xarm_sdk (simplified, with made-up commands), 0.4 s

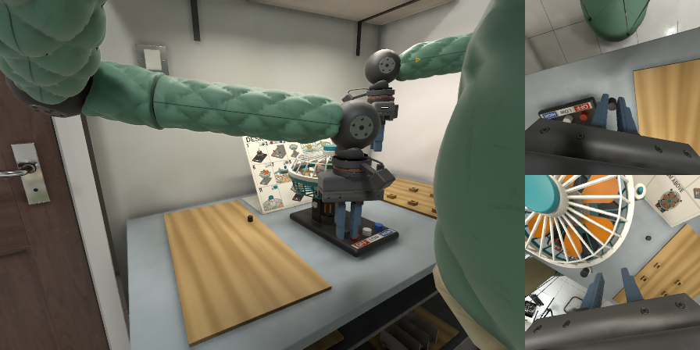R 654 -253 1024, 0 0 -100, 89 -45 0, 31. L 450 -27 896, 0 0 -100, 25 97 0, 15. Base. Camera 66 250 1139, 93 -26 -26, -28 -96 -3
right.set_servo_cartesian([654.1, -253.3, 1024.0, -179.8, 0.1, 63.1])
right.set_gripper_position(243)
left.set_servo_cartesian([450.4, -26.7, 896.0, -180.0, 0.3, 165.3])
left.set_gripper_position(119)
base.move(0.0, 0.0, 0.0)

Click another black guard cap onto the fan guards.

right.set_servo_cartesian([751.4, -296.0, 969.8, -180.1, 0.0, 71.5])
left.set_servo_cartesian([504.5, -38.3, 996.5, -179.8, -0.3, 153.7])
left.set_gripper_position(0)
base.move(-0.1, 0.0, 0.0)
